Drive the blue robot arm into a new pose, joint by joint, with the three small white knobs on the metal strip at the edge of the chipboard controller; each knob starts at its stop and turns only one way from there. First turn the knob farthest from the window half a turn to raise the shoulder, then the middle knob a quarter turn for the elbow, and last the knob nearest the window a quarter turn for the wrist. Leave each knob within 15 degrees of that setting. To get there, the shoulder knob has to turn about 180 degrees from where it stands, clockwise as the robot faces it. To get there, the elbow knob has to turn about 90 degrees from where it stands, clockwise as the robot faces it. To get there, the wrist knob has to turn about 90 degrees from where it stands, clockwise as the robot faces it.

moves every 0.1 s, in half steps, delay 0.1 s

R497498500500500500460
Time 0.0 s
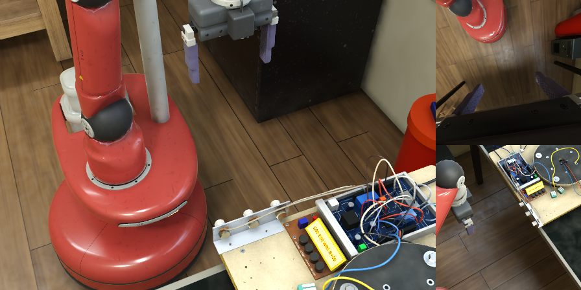C548 R503626407500600500592500540110e443611452

R498502496497500494460
R499506486492500485460
R500512470484498470460
R500522452475496453460
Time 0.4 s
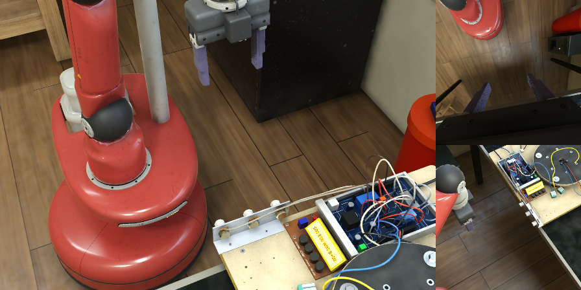C548 R503627405508600496591494540072e441611454

R498526436465492444460
R498526428457488440464
R496528424451486444500
R493528418442488453500
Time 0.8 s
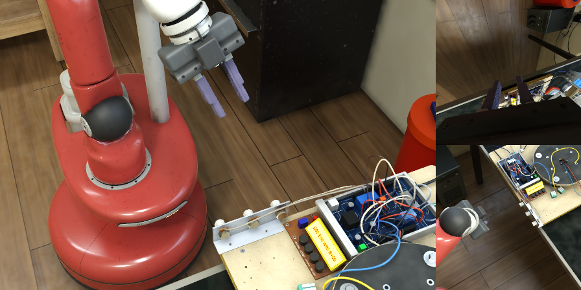C548 R503633391548584474580470552026e426611469

R490528416437496465500
R485528416434506475500
R482528419435516482500
R479526425439526487500
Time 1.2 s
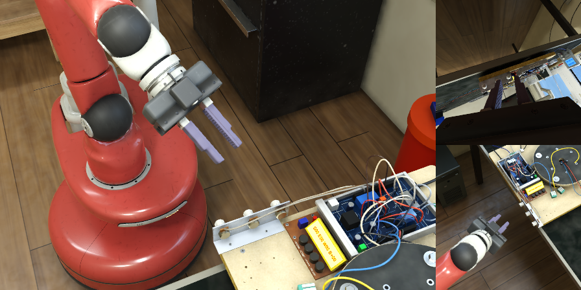C548 R501640372564550442574480565026e416614478

R481522432441532490500
R483518439447536490500
R483516447457534491500
R484514458466528490500
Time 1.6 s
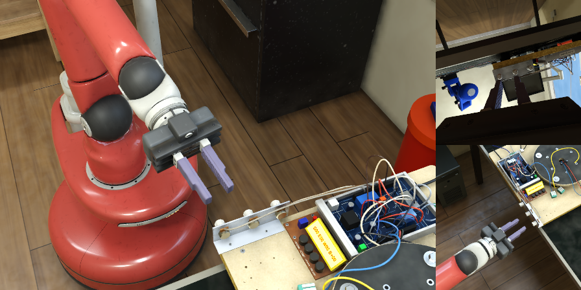C548 R498645358549516415587497550026e419613477

R487508472476520491500
R491504486486512495500
R494500495494506497500
hold
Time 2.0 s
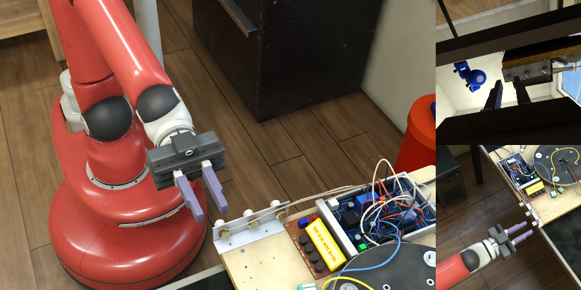C548 R496646353538500408592500538026e426611472

hold
R500500497
R508498485500502500500
R516498474
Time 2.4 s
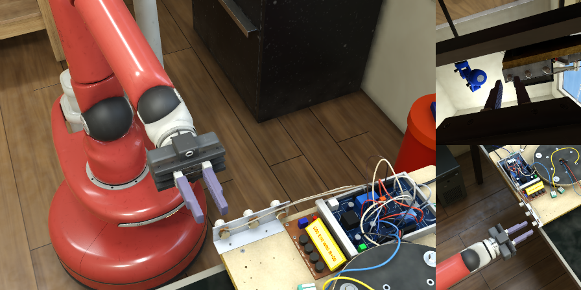C548 R496646352538500407593500538026e427611471

R513498474
R508498483500500500474
R501498493
hold
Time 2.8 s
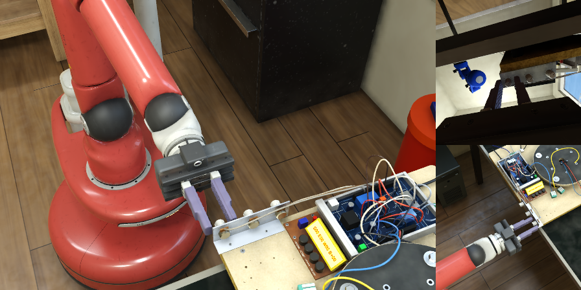C548 R499646347537500407593500537019e430611466

hold
R499498501501500496500
R499498501509500473500
R499498501520500445500
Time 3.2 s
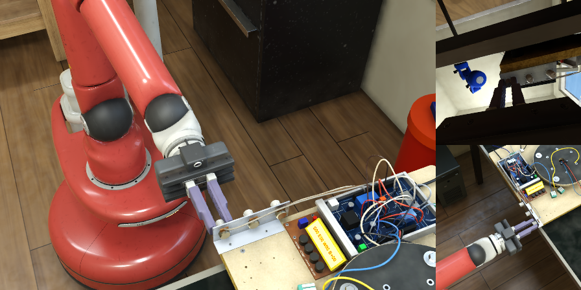C548 R499646347537500407593496537013e430611466

R499498501530500419500
R499498501538500402500
R497498500540500396500
R497498500541500392500
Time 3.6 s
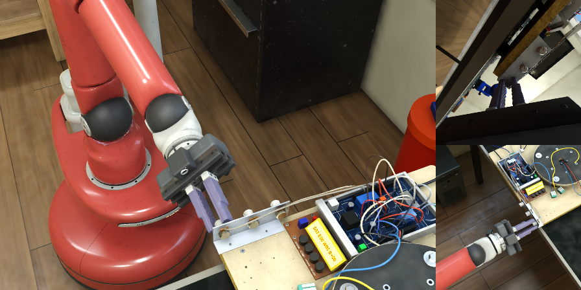C548 R499646347537500407570434527013e429611465

R497498500541500392500
R497498500540500393500
R497498500540500393500
R497498500540500393500
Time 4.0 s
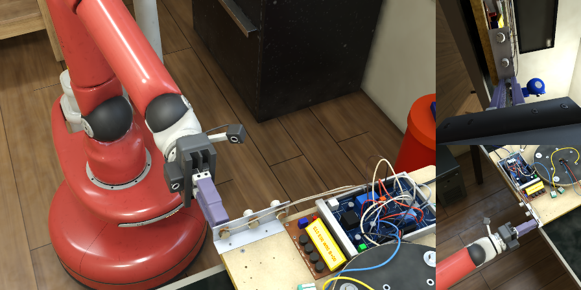C548 R499646347537500407497400499013e428611464

R497500500540500393500
R497500500541500392500
R497500500541500392500
R497500500540500396500
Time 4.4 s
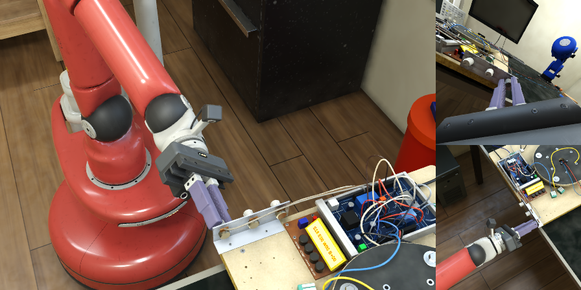C548 R499646347537500407427438471013e427611463

R497500500534500412500
R497500500526500432500
R499500501514500461500
R499500501504500487500
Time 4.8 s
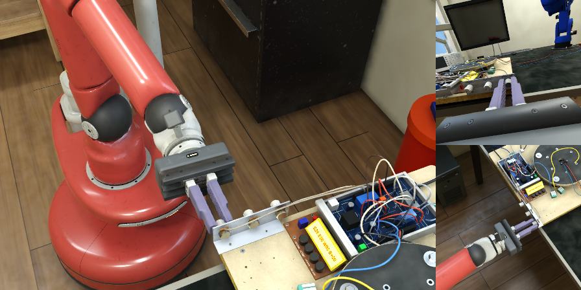C548 R499646347537500407407498463013e425611463

hold
hold
hold
R499500501500500500514
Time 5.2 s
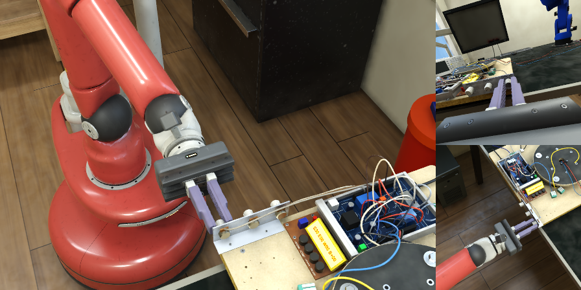C548 R499646347537500407407500463013e425611462

R497500500500500500513
hold
R497498500
R499498504496500507500
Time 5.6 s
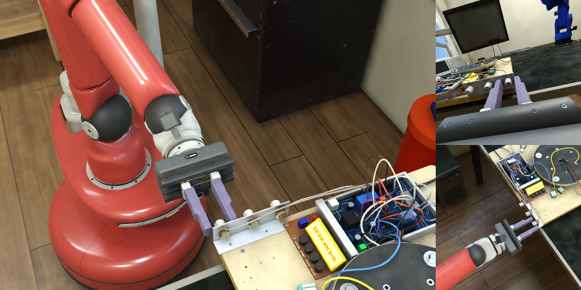C548 R499646347537500407407500463026e425611462

R495498514489500527500
R494498522480500552500
R503498524468502579500
R517498523461502597500
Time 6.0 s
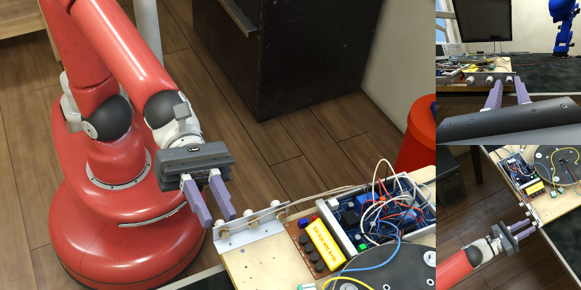C548 R498646350537500407412469465026e424611464

R528500520460500604500
R530500514460500604500
R527498509460500601500
R524498500466500588500
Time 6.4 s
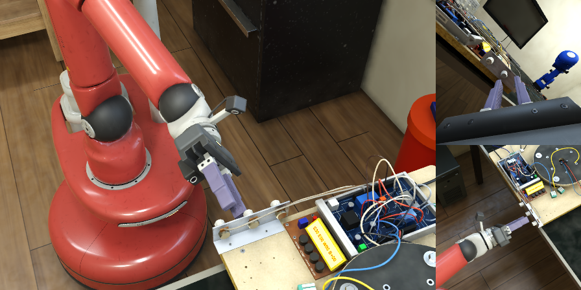C548 R504646354537500407462409485026e427611466

R519498491477500558500
R511498485487500532500
R506498487
R504500490
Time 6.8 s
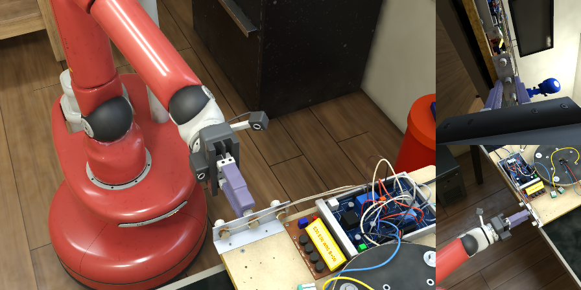C548 R508646352537500407500400500026e430611464

hold
hold
hold
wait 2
R496496502
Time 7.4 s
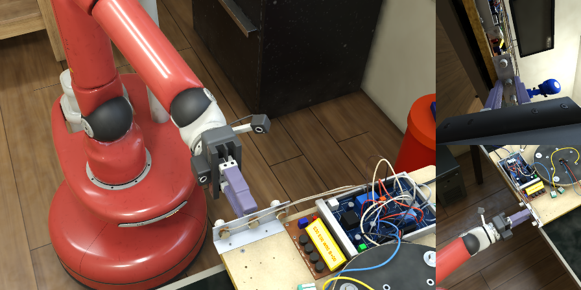C548 R509646351537500407500400500026e431610462

hold
hold
hold
R497498500500500500474
hold
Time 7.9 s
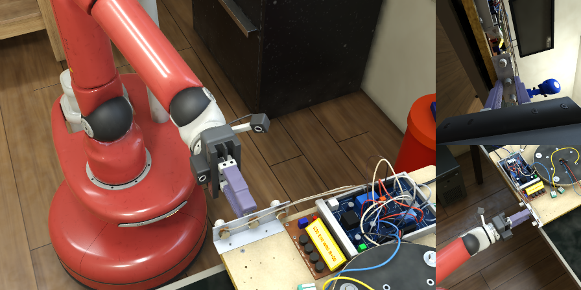C548 R508646351537500407500400500026e431610463

hold
hold
R499498501504500487500
R499498501518500454500
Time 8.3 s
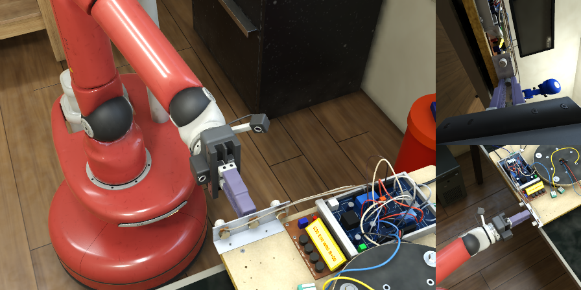C548 R508646351537500407499400499013e431611463

R499498501530500422500
R499496501536500403500
R497496500540500396500
R497496500540500393500
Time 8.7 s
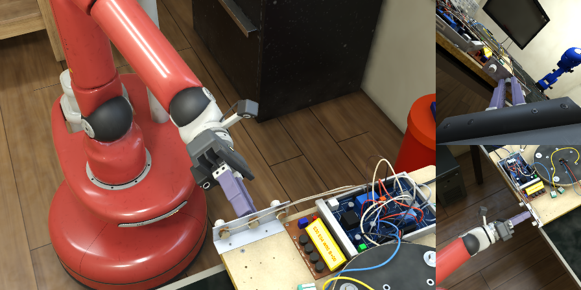C548 R508646351537501407443421477013e431610462

R497496500539500398500
R497496500535500405500
R497496500527500425500
R497496500514500458500
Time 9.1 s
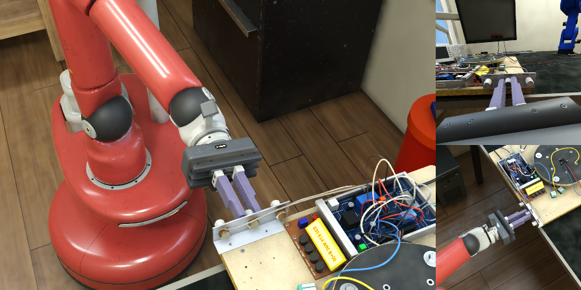C548 R509646351537501407408489463013e430611462

hold
hold
hold
hold
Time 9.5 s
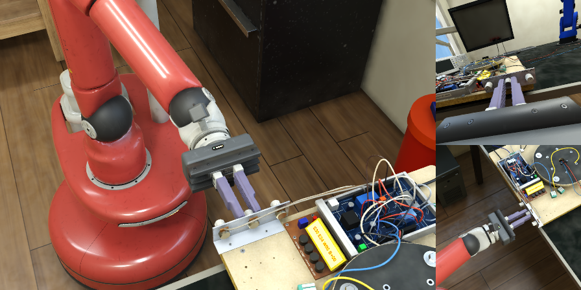C548 R509646351537500407407500463013e430611462

R497496500499502499514
R497496500499502499513
hold
hold
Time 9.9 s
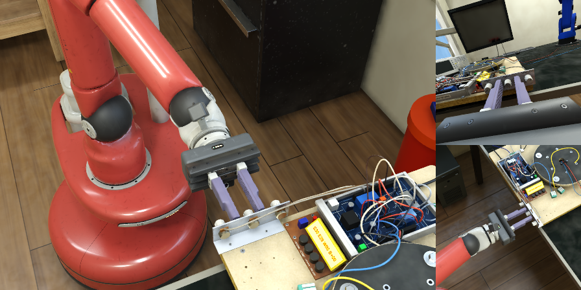C548 R508646351536500407407500464026e430610462

R497500506496498510500
R494500516489498530500
R495498523477500555500
R505498524468500579500
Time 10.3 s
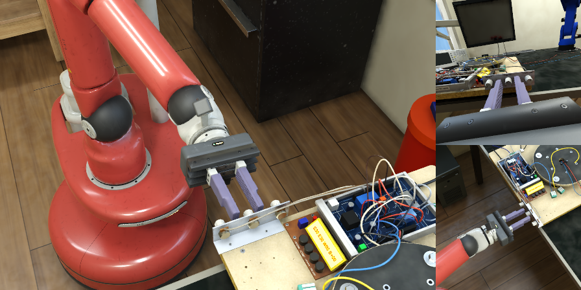C548 R508646353537500407409483463026e429611463

R518500522462500598500
R525498520458502605500
R529498516458502605500
R529500507460500601500
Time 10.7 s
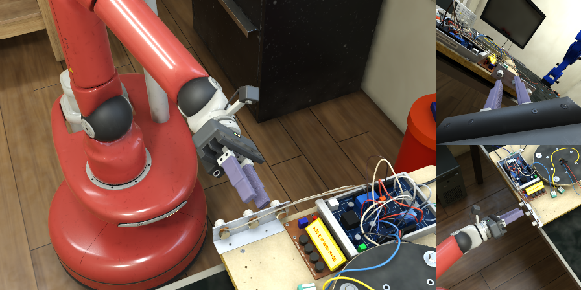C548 R512646358537500407447418479026e430611464

R523500499466500585500
R515498489477500555500
R511498485489500527500
R508498485496500510500
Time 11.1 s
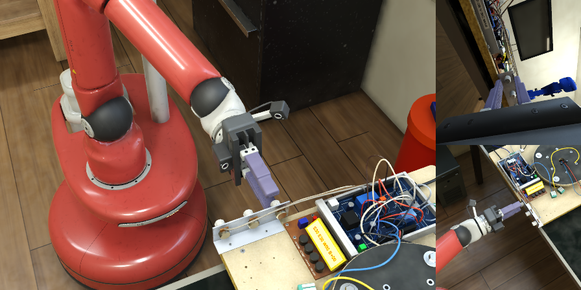C548 R517646357537500407497400499026e433610462

R502498491
R498498496
hold
hold
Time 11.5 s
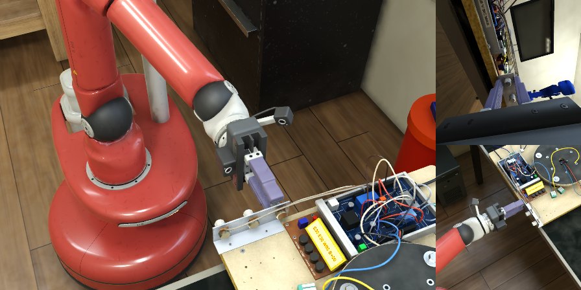C548 R518646355537500407500400500026e435611460

hold
R499500501500500500474
hold
hold
hold
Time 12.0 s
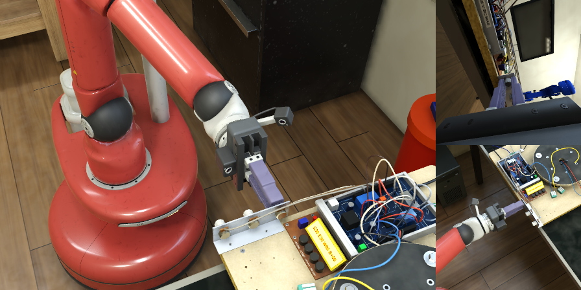C548 R518646355537500407500400500013e435611460

hold
hold
R497498500506500484500
R497498500520498451500
R497496500532498421500
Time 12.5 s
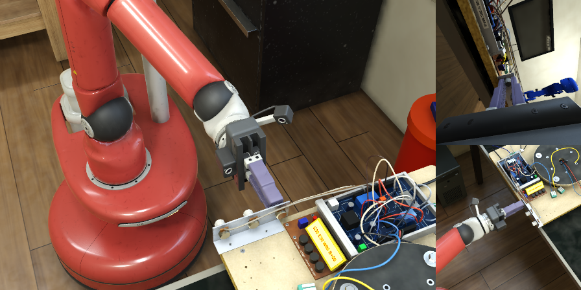C548 R518646355537500407490401496013e435611460

R497496500538500402500
R497496500542500395500
R497496500542500395500
R497496500539500398500
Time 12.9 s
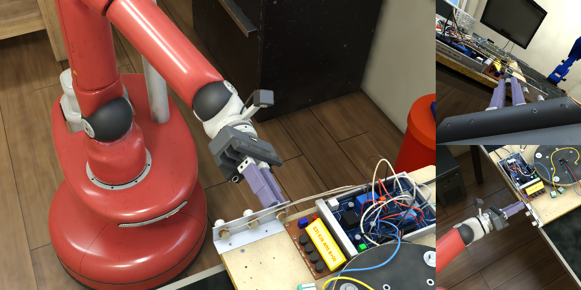C548 R518646355537500407427438470013e434611460

R497496500538500405500
R497496500528500428500
R497496500512500465500
hold
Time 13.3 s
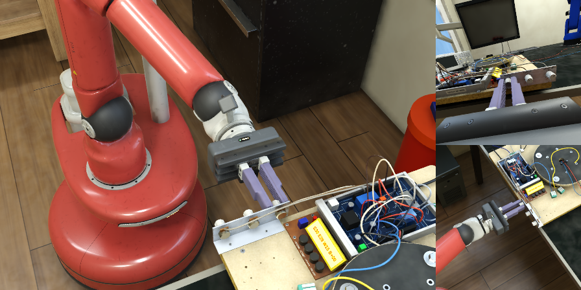C548 R518646355537500407407498463013e434611460

R497496500500500497500
hold
hold
hold
